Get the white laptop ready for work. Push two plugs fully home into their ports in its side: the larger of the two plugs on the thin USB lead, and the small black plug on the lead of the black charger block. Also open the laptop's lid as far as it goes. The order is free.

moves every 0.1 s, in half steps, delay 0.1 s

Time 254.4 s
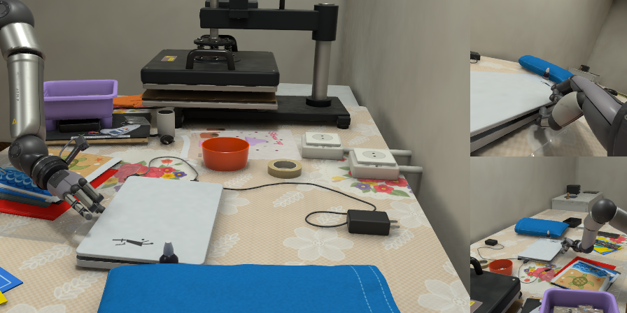C521 R448601446570570488529457415001t512521592i517532557m506537562r485622582e388526513

R493498502516546509500
R490498502517548511500
R492498500517548511500
R493498507516544509500
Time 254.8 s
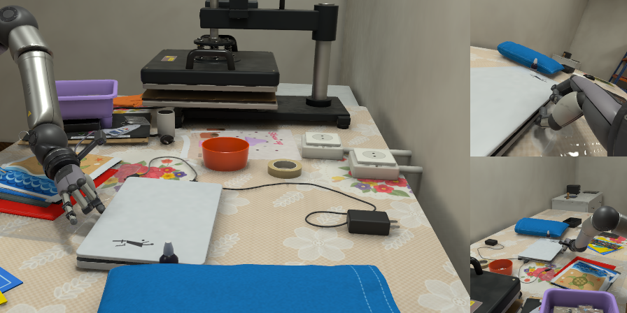C521 R447601445561576476508465407001t512521592i517532557m506537562r485622582e386531524

R497498511513532507500
hold
hold
hold
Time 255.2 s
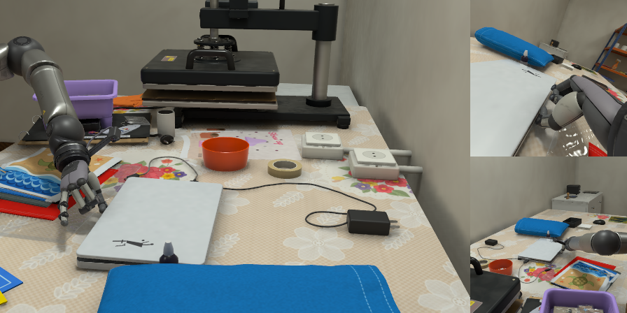C521 R447602446553580472493471405001t512521592i517532557m506537562r485622582e383549537

hold
hold
Rr501495506
Rr503482515
Rr503477516
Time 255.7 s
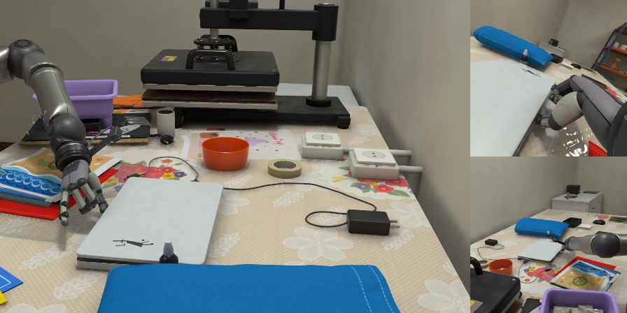C521 R447602446553580471492471405001t512521592i517532557m506537562r486621583e383550538

Rr503476514
Rr502481507
Rr501485504
Rr500491501
